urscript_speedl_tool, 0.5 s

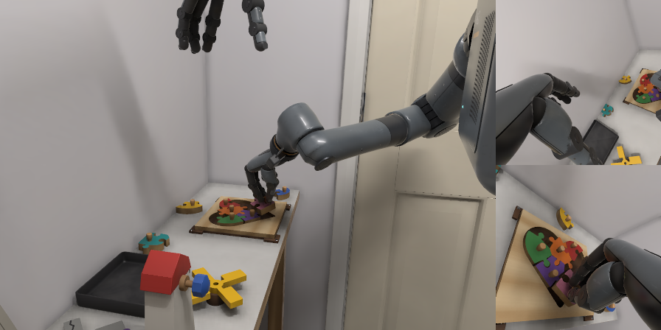R 43 309 833, 14 97 21, -74 -4 67, 2, tips 17 36 123, 24 54 125, 6 56 125, -13 42 57. L -28 -26 577, 0 100 0, 76 0 -65, 96, tips 17 13 122, 29 -106 123, 6 -107 125, -18 -107 121. Base. Camera 376, 0 27 96, 100 -1 0

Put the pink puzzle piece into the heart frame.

speedl(in_tool([0.006, 0.002, 0.019, -0.02, 0.02, -0.01]), a=5) # right
rq_move(255) # right
set_thumb([0.000, 0.000, 0.000]) # right
set_index([0.000, 0.000, 0.000]) # right
set_middle([0.000, 0.000, 0.000]) # right
set_ring([0.000, 0.000, 0.000]) # right
speedl(in_tool([0.000, 0.000, 0.000, 0.00, 0.00, 0.00]), a=5) # left
rq_move(0) # left
set_thumb([0.000, 0.000, 0.000]) # left
set_index([0.000, 0.000, 0.000]) # left
set_middle([0.000, 0.000, 0.000]) # left
set_ring([0.000, 0.000, 0.000]) # left
set_base([0.000, 0.000, 0.000])
